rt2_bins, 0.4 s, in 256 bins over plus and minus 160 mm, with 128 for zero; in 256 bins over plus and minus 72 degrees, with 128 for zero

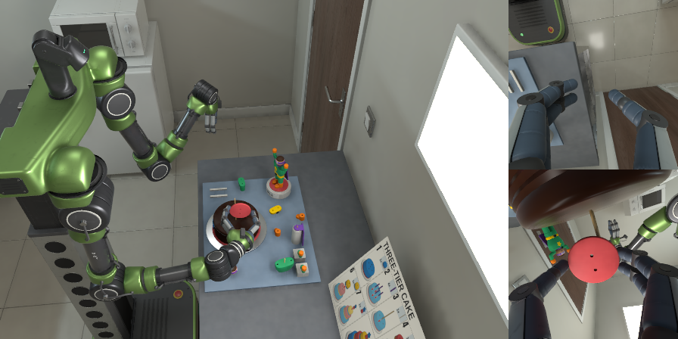R 470 4 149, 7 100 -2, -97 7 21, 71, tips 0 -44 145, 12 44 147, -12 44 147. L 388 476 154, 0 0 -100, 22 97 0, 45, tips 0 31 146, 12 -30 147, -12 -31 147. Base. Camera 435 -959 1370, 6 69 -72, 100 -9 0

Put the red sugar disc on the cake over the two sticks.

0 127 126 159 93 130 131 116 128 128 128 128 128 128 128 128 128 128 128 128 128 128 128 164 128 128 128 128 128 128 128 128 128 128 128 128
